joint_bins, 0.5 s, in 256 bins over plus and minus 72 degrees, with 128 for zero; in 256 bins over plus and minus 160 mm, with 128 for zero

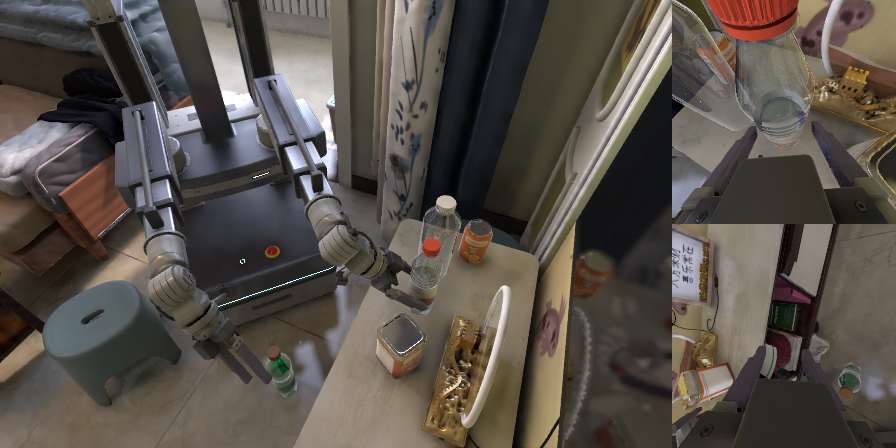R joints -2 59 54 22 -58 38, 686 -72 63, 51 34 -79, -50 -63 -59, 52. L joints -2 78 64 -42 -81 80, 635 304 76, 18 66 -73, 96 -27 0, 80. Torso joints 196. Camera 1020 2 809, -64 21 -74, 36 93 -4

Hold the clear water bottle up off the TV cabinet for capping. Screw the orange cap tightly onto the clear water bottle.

128 128 128 128 128 128 165 115 124 124 138 118 137 255 128
